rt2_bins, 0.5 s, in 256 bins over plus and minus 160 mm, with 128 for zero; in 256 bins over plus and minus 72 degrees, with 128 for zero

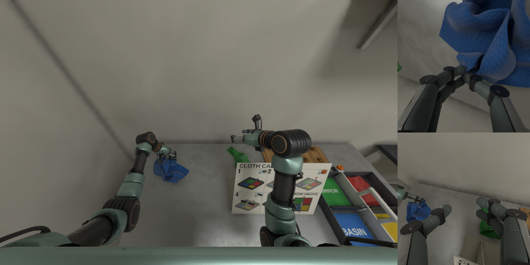R 502 -177 1151, 68 27 -69, 32 -95 -6, 41, tips 0 -30 146, 12 29 147, -12 29 147. L 557 161 872, 11 -41 -90, 4 91 -41, 0, tips 0 7 146, 12 -5 146, -12 -4 148. Base. Head 0 49. Camera 132 0 1595, 66 0 -75, 0 -100 0

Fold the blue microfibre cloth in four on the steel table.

0 128 128 128 128 128 128 171 128 128 128 128 128 128 128 128 128 120 140 137 107 138 150 255 128 128 128 128 128 128 128 128 128 128 128 128 128 128
